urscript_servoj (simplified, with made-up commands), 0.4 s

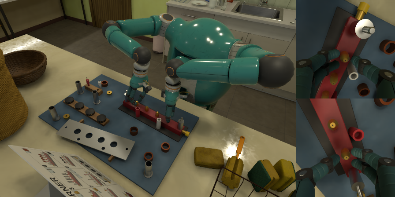R joints 100 40 -72 105 -92 92 -90, 429 -21 79, 11 -3 -99, 99 -6 11, 20, tips 0 -19 146, 12 18 147, -12 18 147. L joints 117 63 -99 124 -82 74 116, 389 152 78, 8 8 -99, 82 57 11, 20, tips 0 19 146, 12 -18 146, -12 -18 147. Torso joints 469. Base. Camera 833 493 683, -50 -54 -67, -75 66 2
right: servoj([1.7442, 0.6895, -1.2544, 1.8347, -1.6085, 1.6040, -1.5658])
right: rq_move(216)
right: set_thumb([0.000, -0.019, 0.146])
right: set_index([0.012, 0.018, 0.147])
right: set_middle([-0.012, 0.018, 0.147])
left: servoj([2.0486, 1.1064, -1.7195, 2.1631, -1.4269, 1.2868, 2.0254])
left: rq_move(214)
left: set_thumb([0.000, 0.019, 0.146])
left: set_index([0.012, -0.018, 0.146])
left: set_middle([-0.012, -0.018, 0.147])
set_torso([0.469])
set_base([0.000, 0.000, 0.0000])

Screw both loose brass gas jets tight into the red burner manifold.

right: servoj([1.7451, 0.6912, -1.2651, 1.8307, -1.6073, 1.5946, -2.3827])
right: rq_move(215)
right: set_thumb([0.000, -0.018, 0.146])
right: set_index([0.012, 0.017, 0.147])
left: servoj([2.0593, 1.0973, -1.7575, 2.1658, -1.4360, 1.2566, 2.6812])
left: rq_move(213)
left: set_middle([-0.012, -0.019, 0.147])
